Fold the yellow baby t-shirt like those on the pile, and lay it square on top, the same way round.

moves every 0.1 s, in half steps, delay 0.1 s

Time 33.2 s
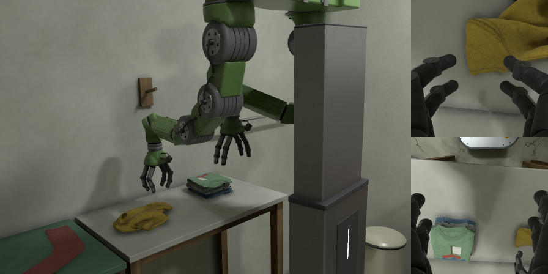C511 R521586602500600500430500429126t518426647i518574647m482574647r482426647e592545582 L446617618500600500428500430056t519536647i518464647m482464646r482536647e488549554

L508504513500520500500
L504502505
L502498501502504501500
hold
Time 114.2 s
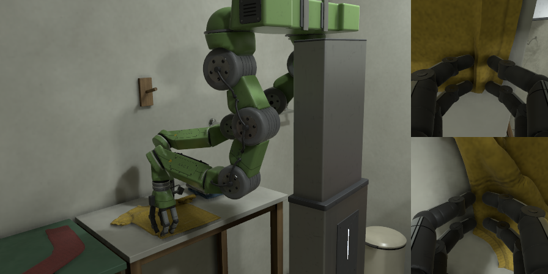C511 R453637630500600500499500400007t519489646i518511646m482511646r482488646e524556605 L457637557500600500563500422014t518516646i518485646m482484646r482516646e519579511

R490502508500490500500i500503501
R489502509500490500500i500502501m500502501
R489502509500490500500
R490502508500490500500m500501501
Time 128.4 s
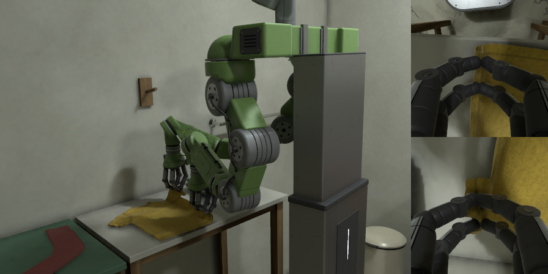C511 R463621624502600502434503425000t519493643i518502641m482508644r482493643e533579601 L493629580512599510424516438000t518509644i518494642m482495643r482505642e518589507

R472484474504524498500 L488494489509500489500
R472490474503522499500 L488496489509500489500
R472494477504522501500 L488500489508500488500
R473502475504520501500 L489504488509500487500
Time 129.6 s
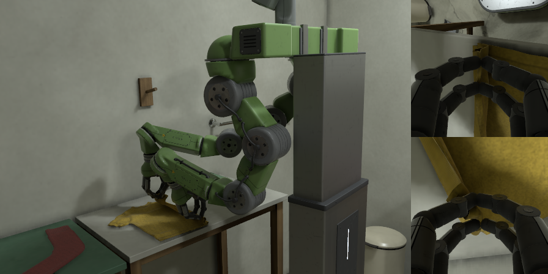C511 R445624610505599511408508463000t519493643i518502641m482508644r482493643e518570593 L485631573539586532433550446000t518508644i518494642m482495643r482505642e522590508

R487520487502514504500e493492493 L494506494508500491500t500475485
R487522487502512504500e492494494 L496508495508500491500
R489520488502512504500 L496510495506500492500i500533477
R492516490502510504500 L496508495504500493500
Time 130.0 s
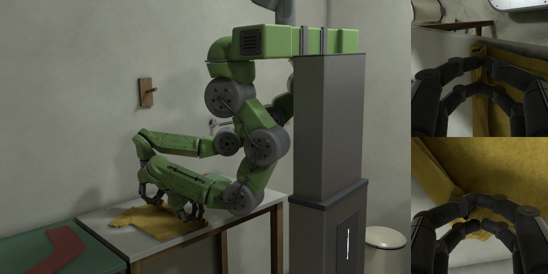C511 R441629607504599513404507472000t519493643i518502641m482508644r482493643e516569591 L484632572545581538437559449000t518508644i518494643m482495643r482505642e522592510

R496512492502506504500 L498504496503500495500
R498504496 L501502498502500497500
R501500498
hold
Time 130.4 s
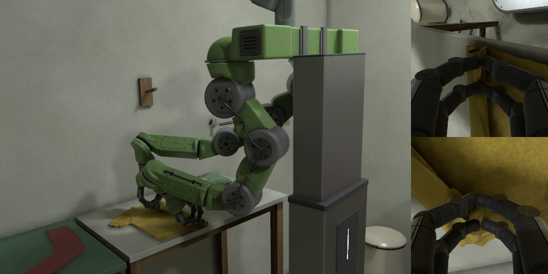C511 R440631606503599514403506476000t519493643i518502641m482508644r482493643e515568590 L483633572548579539439562450000t518508644i518494643m482495643r482505642e521592511

hold
R502498501500502500500
hold
R501498498 L501500498503500499500
R501502496501500498500 L498500496504500498500
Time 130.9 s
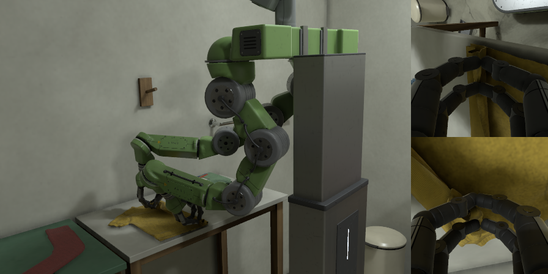C511 R440631606503599514403506477000t519493643i518502641m482508644r482493643e515568590 L483633572548579539439562450000t518508644i518494643m482495643r482505642e521592511

R498502496504500498500 L496502495504500493500
R496502495504500498500 L496502495504500493500
R496504495502500497500 L496502495506500494500
R496504495502502497500 L496502492506500494500
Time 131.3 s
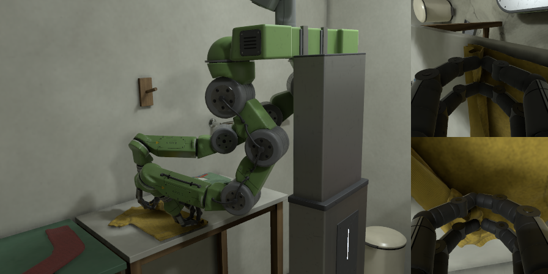C511 R439632605505599515403508477000t519493643i518502641m482508644r482493643e513565589 L482634571551575542442566452000t518508644i518494643m482495643r482505642e520592512

R496504495502502497500 L496502492506500494500
R496502492504500498500 L496500495503500495500
Re481460497 L498502496502500497500
R501500498501500498500e490470501
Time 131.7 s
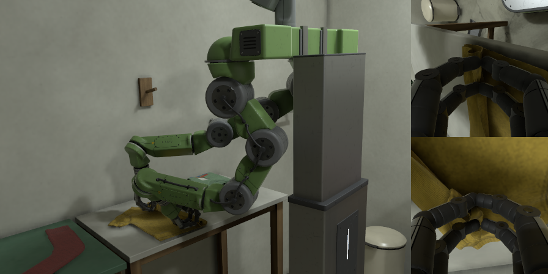C511 R437633604507598517403511478000t519493643i518502641m482508644r482493643e509559588 L481634570554572544445570455000t518508644i518494643m482495643r482505642e518591512

hold
L503498499500500500500
hold
hold
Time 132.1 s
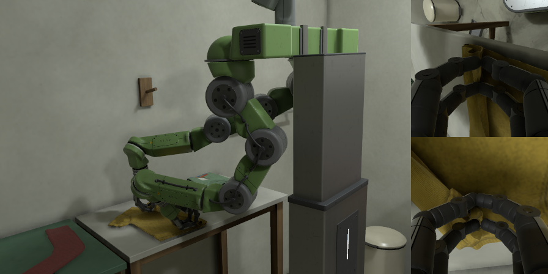C511 R437634603509598518403512478000t519493643i518502641m482508644r482493643e507555588 L480634569554571545445571455000t518508644i518494643m482495643r482505642e518591513

L502498501
Rt499521488i500474482m500467479r500532479 Lt500478488i500530481m500529481r500472482
R503496499t500508496i500490495m500483492r500516492 L503496499t500491496i500515493m500513493r500487494
Rt500493502i500510503m500504501r500495501 L501494498t500506501i500494502m500493502r500507502
R504494498t500488503i500518505m500512503r500487503 Lt500511503i500486504m500485504r500515505e496490502
Rm500514503r500485503e503504499 L501496498t500512503i500484504r500514504
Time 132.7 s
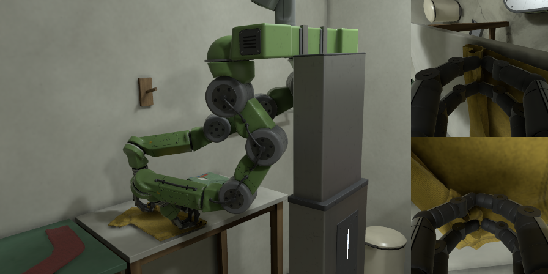C511 R437634603508598518403512478000t519491644i518504642m482508644r482492644e507555588 L480634569554571545445571455000t518510644i518494643m482494643r482506643e518591513

Rm500510502r500489502 L501496498t500507501i500489502
R506498499m500503501r500496501 L501494498t500502500i500496500
R501492498 Le496488502
R503488499499498502500t500498500i500502500m500501500 L494492498498500503500t500501500i500499500m500498500r500502500
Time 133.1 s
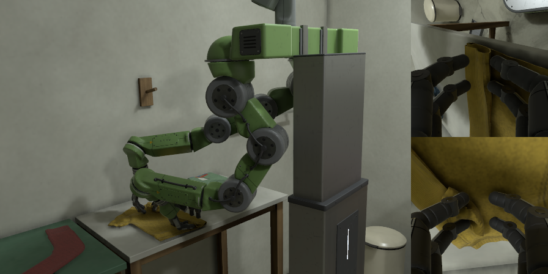C511 R437633603508598518403512478023t518481646i518519646m482521647r482479647e507555588 L480633569554571545445571455024t518520646i518480646m482481647r482519647e518589513

R506474499496494507500 L479486496492500512500
R510468499493492510500 L467482495487500516500
R509462501495492511500 L463482494486502517500
R512464503493490510500e529542507 L463482494486500517500e480468508
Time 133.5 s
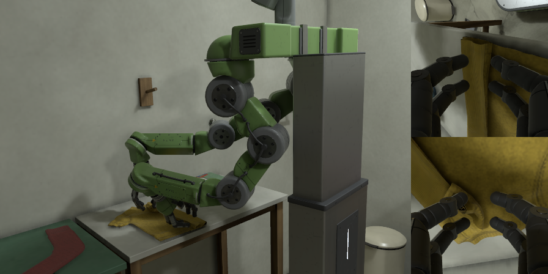C511 R437629603504599515404508474026t518479646i518521646m482521647r482479647e512563588 L475631568550576541441565452026t518521646i518479646m482479647r482521647e516587513

R522472507492484509500e534548511 L464482493486500517500e483462508
R528476512492480509500 L464482493486500517500
R532476514493480510500 L466482494486500517500
R530476513492480512500 L464482496486500517500
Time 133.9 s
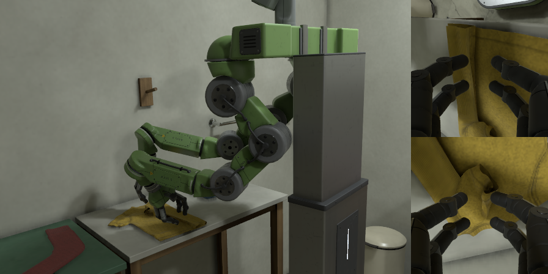C511 R440623604495599510407499464027t518479646i518521646m482521647r482479647e520573590 L467628567540585533434552446026t518521646i518479646m482479647r482521647e512581515

R530478513491480511500e521520509 L463480494486500517500e482474509
R523482508493484507500e521520512 L472484496488500514500e488472507
R514490504e508510506 L488492497493500507500
Re500504500
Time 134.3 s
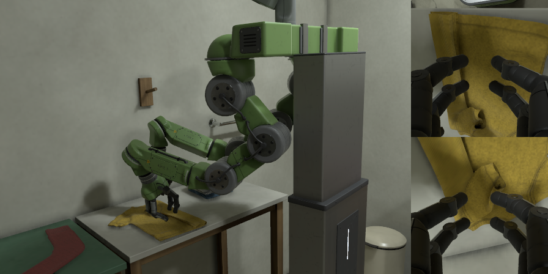C511 R445618606486599503413489451027t518479646i518521646m482521647r482479647e527579593 L459624565530592525429539442026t518521646i518479646m482479647r482521647e509577517

R500496500500500500500
hold
hold
hold
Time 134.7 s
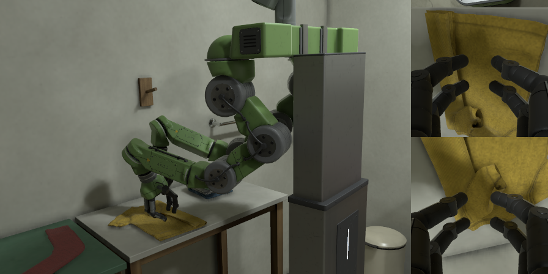C511 R446618606486599503414489451027t518479646i518521646m482521647r482479647e527580593 L458624565529593524428538441026t518521646i518479646m482479647r482521647e509577517

hold
L504500501
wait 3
R503506502500504500500 L492498502501502503500t500506500i500494500m500494500r500506500
R502514504500508500500 L482496502499506504500t500510500i500490500m500490500r500510500
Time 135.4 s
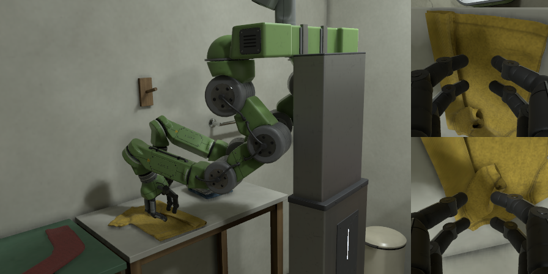C511 R446618606486599503413489451027t518479646i518521646m482521647r482479647e527580593 L458625565529593524428538442026t518521646i518479646m482479647r482521647e509577517

R501524506500514500500 L466494504497510508500
R498528506500518500500 L456492504496512509500e465490517
R500532507503520499500 L452492504496512509500
R501532506503520499500 L452492504498512511500
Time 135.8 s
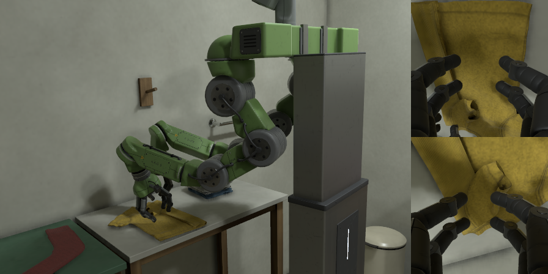C511 R445623608487599504409490461027t518479646i518521646m482521647r482479647e527580593 L450624566526594520422533447045t518531646i518469646m482469647r482530647e503576519

R501534506502520501500 L452492504497512512500
R498530506502520501500 L453490502497512512500
R495524504502516501500 L453490502498514511500e465492517
R488516499502512501500 L452492504498514511500e465488517
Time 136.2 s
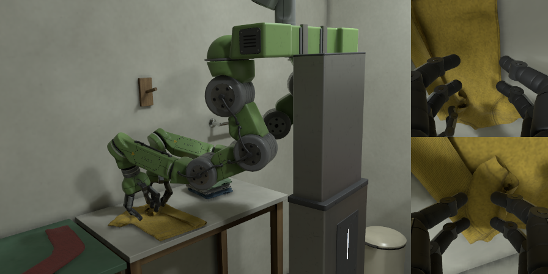C511 R445631609488599508404491474027t518479646i518521646m482521647r482479647e528581593 L439622567521597516415526454046t518531646i518469646m482469647r482531647e496576523

R482510495 L453492505497512512500
R476502493501502503500 L453492505497512512500
R471498493 L455492506498512511500
R472500491501500503500 L460496507496512509500
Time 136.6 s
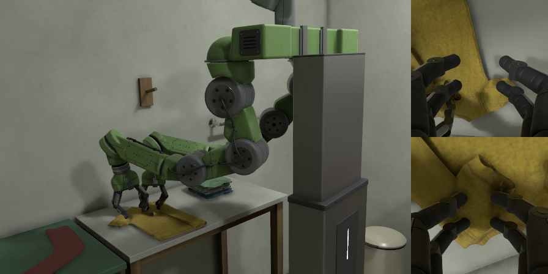C511 R440633608488599509403490478027t518479646i518521646m482521647r482479647e524579592 L428621568515598512410519462046t518531646i518469646m482469647r482531647e488574527

R472498491 L466498508495514511500
R472498491501498503500 L469498511495514511500
R472498491502498504500 L471498512496514509500
R474496492 L472500513494514508500
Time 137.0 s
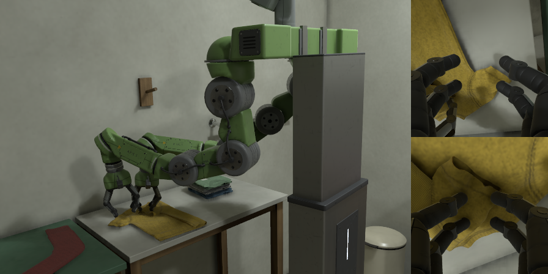C511 R433633606487599509403489477027t518479646i518521646m482521647r482479647e519574592 L420621569510599507405511470046t518531646i518469646m482469647r482531647e483574530

R479488491501498503500 L472500510494514508500
R486478493501496503500 L472500510496514509500
R497466493502492501500 L471500512496514509500
R508456496501488498500 L473500511496514509500
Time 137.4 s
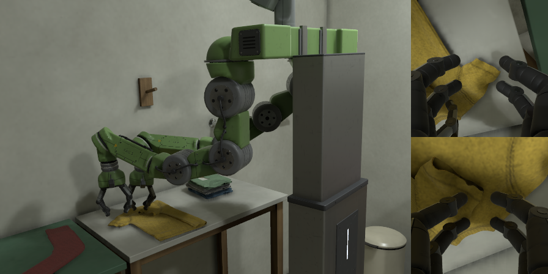C511 R428630605485598510404488475027t518479646i518521646m482521647r482479647e515569591 L413622572505600503402505480046t518531646i518469646m482469647r482531647e478575534

R525460502501484498500 L479498510496510509500
R545470508502480497500 L485498504496508507500
R571482516501474496500 L493498503
R588488523499470494500
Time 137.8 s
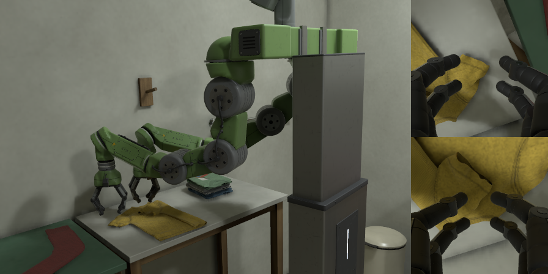C511 R434623605485598509408490463027t518479646i518521646m482521647r482479647e519573591 L408622573500600500401500488046t518531646i518469646m482469647r482531647e475575536

R596494525500468493500
R596494525500468493500
R596496525500468493500
R596496525498468492500
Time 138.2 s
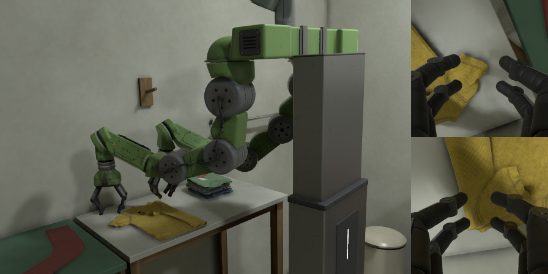C511 R454621610487599506419492443027t518479646i518521646m482521647r482479647e532584593 L408622573500600500401500488046t518531646i518469646m482469647r482531647e475575536

R596496525499468490500
R596496525501466491500
R596496525500466493500
R596496525500468493500
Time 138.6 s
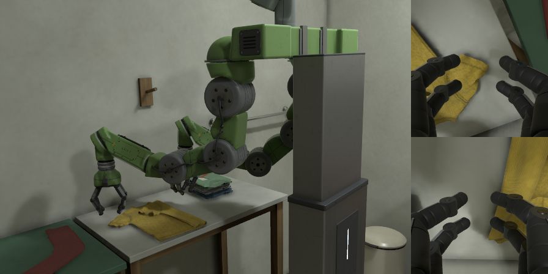C511 R474620615490599503434496425027t518479646i518521646m482521647r482479647e546590594 L408622573500600500401500488046t518531646i518469646m482469647r482531647e474575536

R596496525500468493500
R597496524499468490500
R597496524499468490500
R596496525500468493500
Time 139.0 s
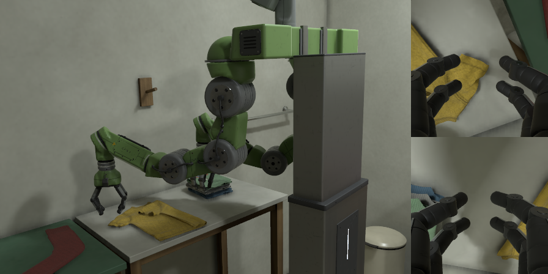C511 R494619620494600501454498411027t518479646i518521646m482521647r482479647e560589593 L408622573500600500401500488046t518531646i518469646m482469647r482531647e474575536

R596496525500466493500
R593498523500468493500
R578498520500474493500
R558498514502480494500
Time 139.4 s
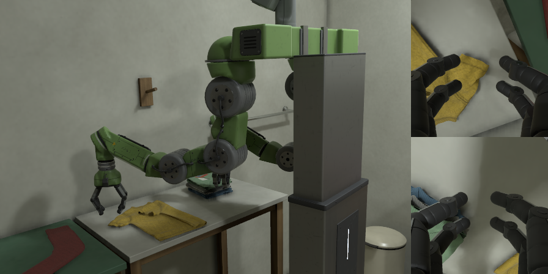C511 R513618625498600500475499403027t518479646i518521646m482521647r482479647e574585590 L408622573500600500401500488046t518531646i518469646m482469647r482531647e474575537

R531500508
R511500502
R503500499
Re509454494
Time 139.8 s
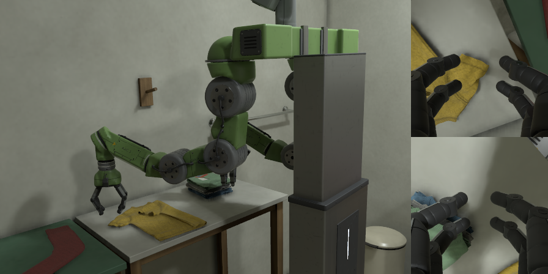C511 R518618627500600500481500402027t518479646i518521646m482521647r482479647e579583588 L408622573500600500401500488046t518531646i518469646m482469647r482531647e474575537

hold
hold
hold
L501498498
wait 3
L503500499500492500500
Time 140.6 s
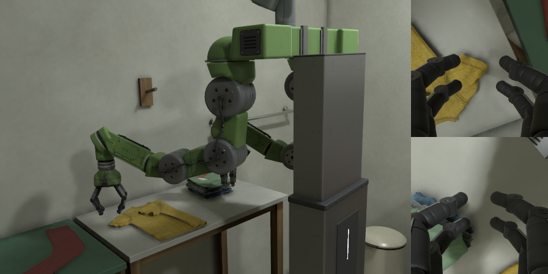C511 R518618627500600500481500402027t518479646i518521646m482521647r482479647e579583588 L408622573500600500401500488046t518531646i518469646m482469647r482531647e474575537

L503502499500484500500
L504506501502474501500
L506508502502466501500
L505508503500462500500
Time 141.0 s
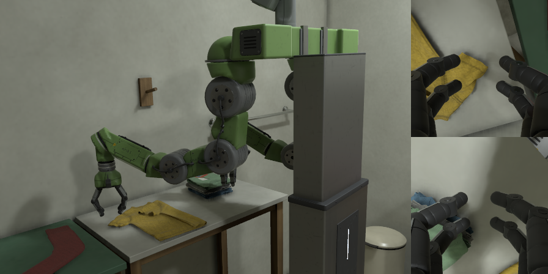C511 R518618627500600500481500402027t518479646i518521646m482521647r482479647e579583588 L409623573500600500404500473046t518531646i518469646m482469647r482531647e475575536

L505508503500462500500
L503508502500462500500
L506510502500462500500
L505508503500462500500
